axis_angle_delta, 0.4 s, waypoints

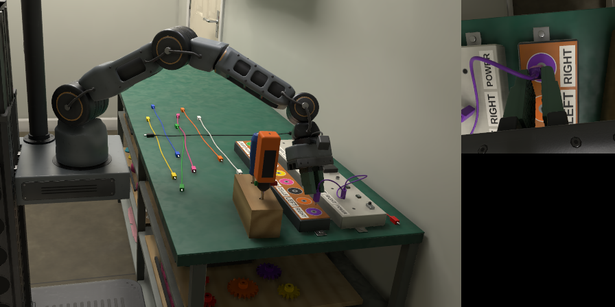R 568 -399 86, 6 -49 -87, -99 -11 -1, 11. Base. Camera 41 -1372 576, 29 89 -36, 96 -28 8

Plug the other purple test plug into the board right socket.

position: -0.1 0.1 -0.9; rotation: -0.07 0.77 0.63 0.3; gripper: 0.0
base: 0.0 0.0 0.0
